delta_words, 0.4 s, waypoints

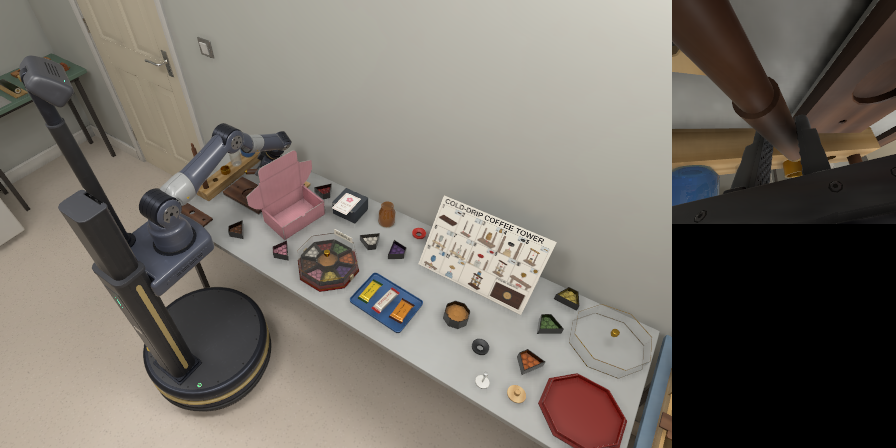R -424 1413 1672, -61 79 3, -6 0 -100, 25. Base. Camera 1476, -3 73 68, 100 4 0

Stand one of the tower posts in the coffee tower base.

R left 4 up 37 near 14 tipaway 2 ccw 23 tipright 13 close 25
